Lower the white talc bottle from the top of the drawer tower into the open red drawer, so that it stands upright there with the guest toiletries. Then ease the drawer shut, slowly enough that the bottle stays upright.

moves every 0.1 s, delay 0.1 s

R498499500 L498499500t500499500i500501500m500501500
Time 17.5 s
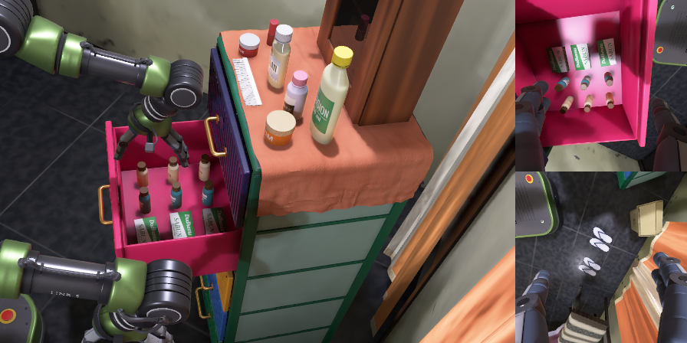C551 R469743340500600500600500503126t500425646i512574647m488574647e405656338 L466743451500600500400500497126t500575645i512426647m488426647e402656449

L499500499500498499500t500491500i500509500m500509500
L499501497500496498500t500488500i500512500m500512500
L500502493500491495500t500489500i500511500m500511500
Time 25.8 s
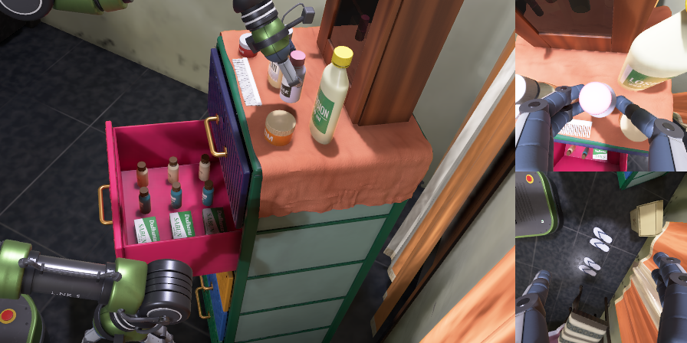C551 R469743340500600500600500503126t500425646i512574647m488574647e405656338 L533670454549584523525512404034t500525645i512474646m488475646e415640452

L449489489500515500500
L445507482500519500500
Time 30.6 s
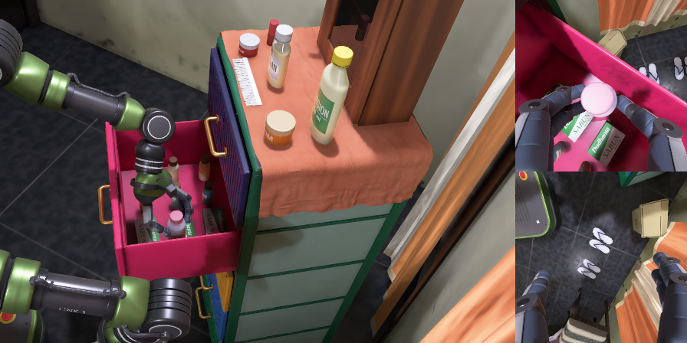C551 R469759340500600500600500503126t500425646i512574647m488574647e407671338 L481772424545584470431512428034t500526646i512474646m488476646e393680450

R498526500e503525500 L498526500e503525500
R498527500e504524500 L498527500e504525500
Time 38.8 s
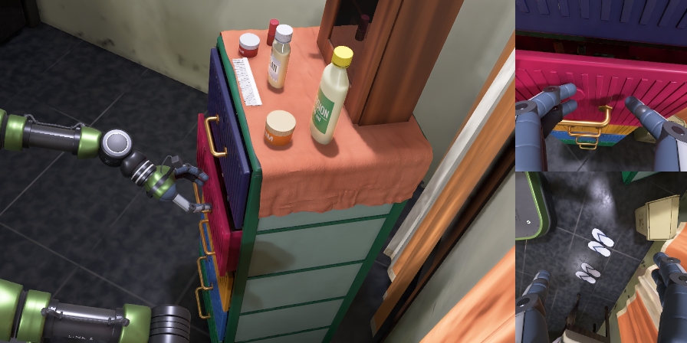C551 R469780340500600500600500503126t500425646i512574647m488574647e406693338 L497773450585550520522500403061t500540646i512461646m488462646e365716449

L511499503
L510499502
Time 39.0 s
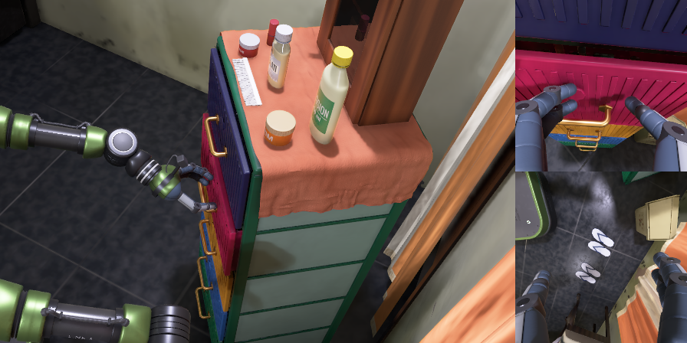C551 R469780340500600500600500503126t500425646i512574647m488574647e406693338 L500773451585550520522500403062t500540646i512461647m488462646e368715450

L509499502
L507499502
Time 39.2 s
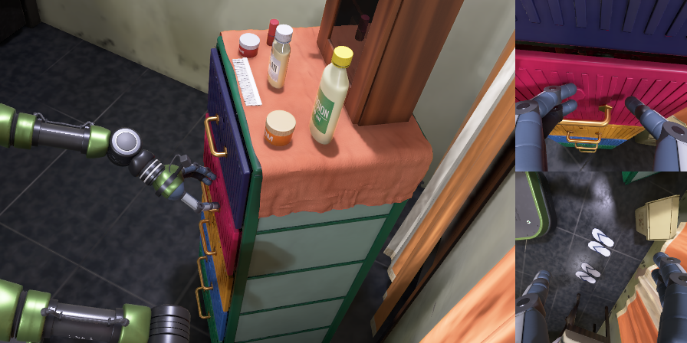C551 R469780340500600500600500503126t500425646i512574647m488574647e406693338 L501773451585550520523500403062t500540646i512461647m488462646e369715450

L507499502
R499499500 Li500500501
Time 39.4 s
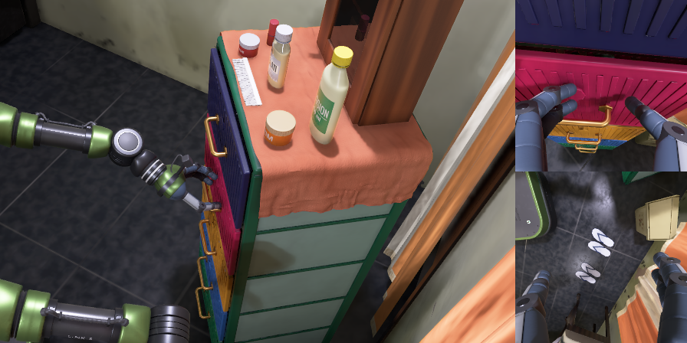C551 R469780340500600500600500503126t500425646i512574647m488574647e406693338 L501773451584550520523500403061t500540646i512461646m488462646e370715450

hold
hold
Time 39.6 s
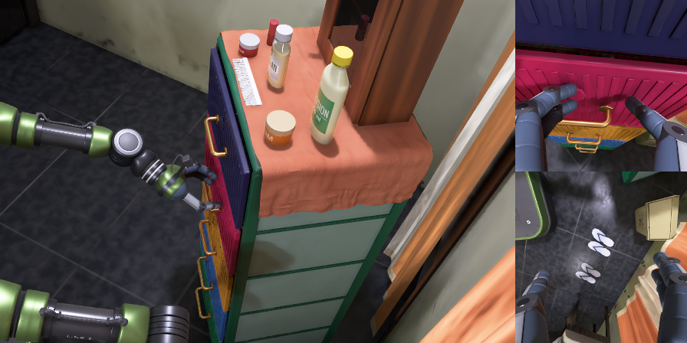C551 R469780340500600500600500503126t500425646i512574647m488574647e406693338 L502773451584550521524500403061t500540646i512461646m488462646e370714450

hold
L500498500t500508500i500491502m500491500
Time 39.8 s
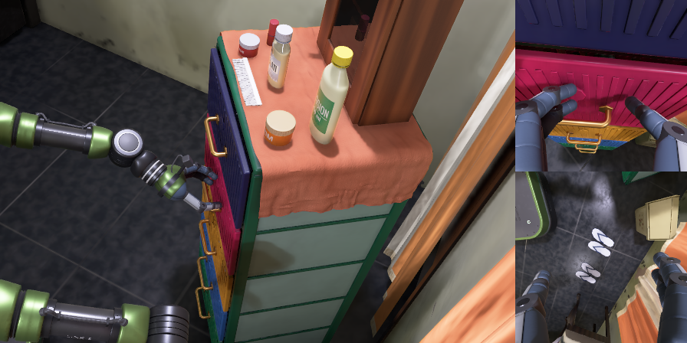C551 R469780340500600500600500503126t500425646i512574647m488574647e406693338 L502773451584550521524500403061t500540646i512461646m488462646e370714450

L492497498t500517500i500480501m500483500
L479495495t500524500i500472500m500476500
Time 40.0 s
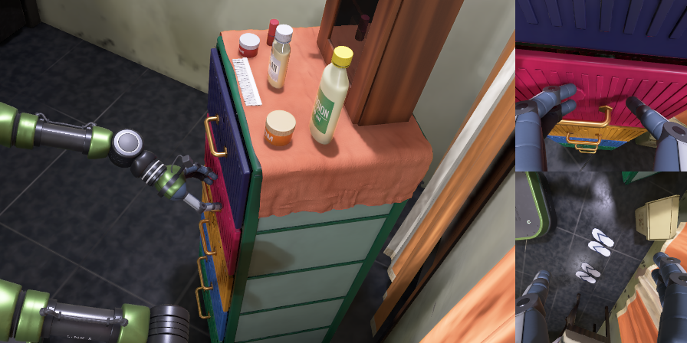C551 R469780340500600500600500503126t500425646i512574647m488574647e406693338 L501773451584550521524500403074t500547646i512456647m488455647e369715449

L465495492t500525500i500464497m500478501
L454494490t500518500i500478498m500481500
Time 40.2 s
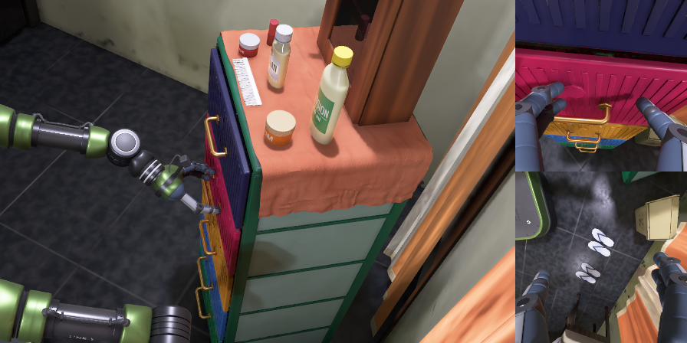C551 R470781340500600500600500503126t500425646i512574647m488574647e406693338 L497772450584550520523500403109t500563646i512434647m488439647e364717449

L452493489t500510500i500491499m500487499
L459494490t500506499i500501501m500493499
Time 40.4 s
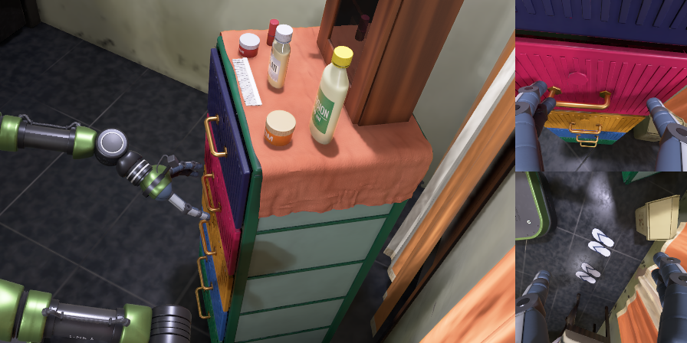C551 R469780340500600500600500503126t500425646i512574647m488574647e406694338 L489771449584550520522500403126t500572646i512423645m488429647e355719448

R499499500 L470496492
L482498495m500499500
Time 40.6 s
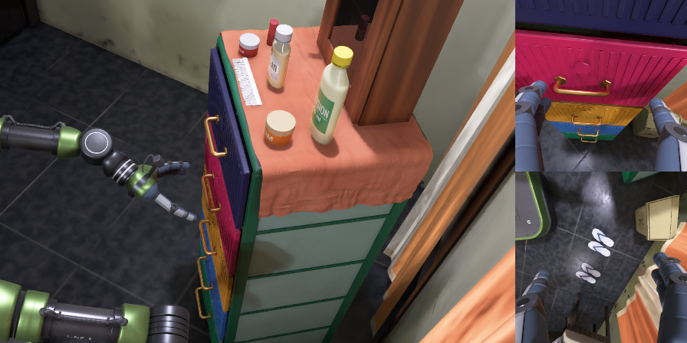C551 R469780340500600500600500503126t500425646i512574647m488574647e406694338 L483770447584550520522500403126t500574645i512425646m488426646e349720447

Lt500501500
R499499500
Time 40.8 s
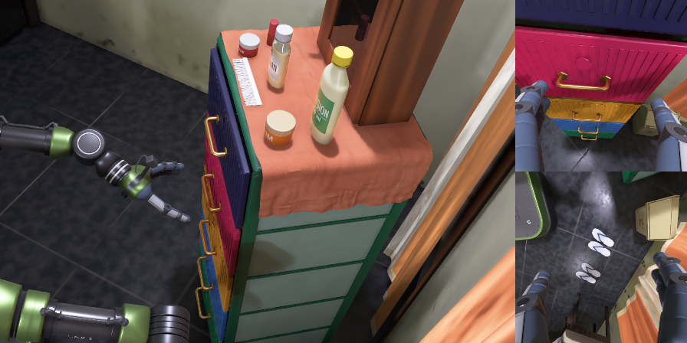C551 R469780340500600500600500503126t500425646i512574647m488574647e406693338 L482770447584550520522500403126t500575645i512425646m488426646e347720447

hold
hold
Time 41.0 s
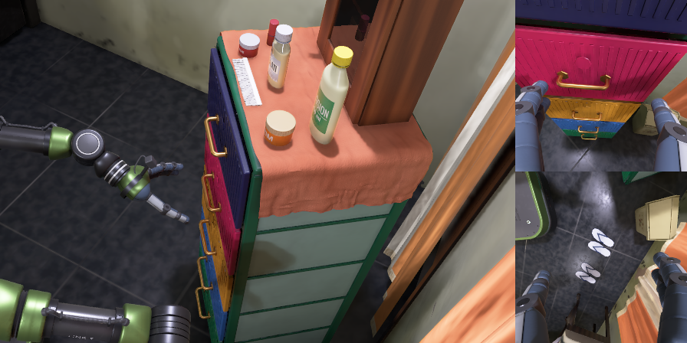C551 R469780340500600500600500503126t500425646i512574647m488574647e406693338 L482770447584550519522500403126t500575645i512426646m488426646e347720447

hold
hold
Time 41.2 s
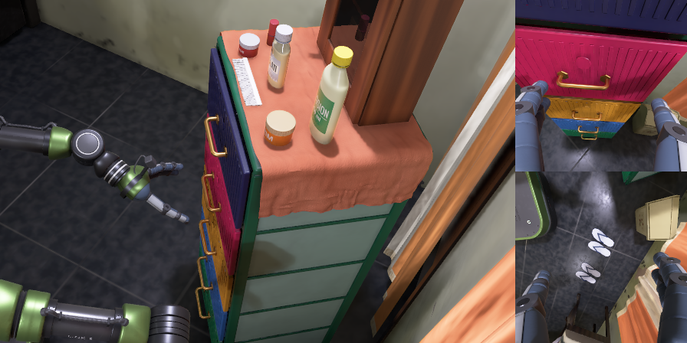C551 R469780340500600500600500503126t500425646i512574647m488574647e406693338 L481770447585550519522500403126t500575645i512426646m488426646e347720447

hold
hold
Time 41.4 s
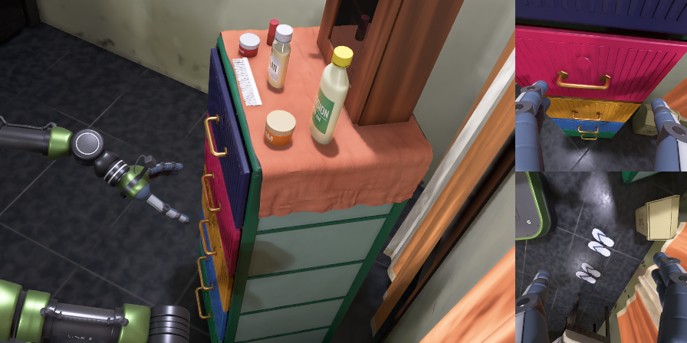C551 R469780340500600500600500503126t500425646i512574647m488574647e406693338 L482770447585550519522500403126t500575645i512426646m488426646e347720447

R499499500
hold
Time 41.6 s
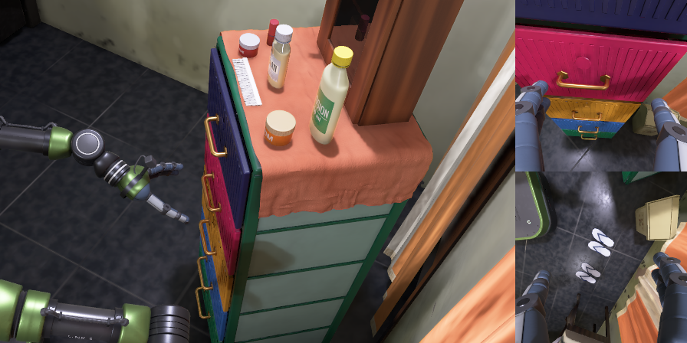C551 R469780340500600500600500503126t500425646i512574647m488574647e406693338 L482770447585550519522500403126t500575645i512426646m488426646e347720447

hold
hold
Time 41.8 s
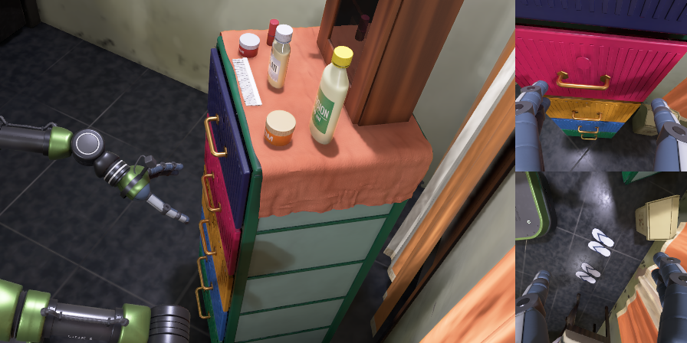C551 R469780340500600500600500503126t500425646i512574647m488574647e406693338 L482770447585550519522500403126t500575645i512426646m488426646e347720447

done
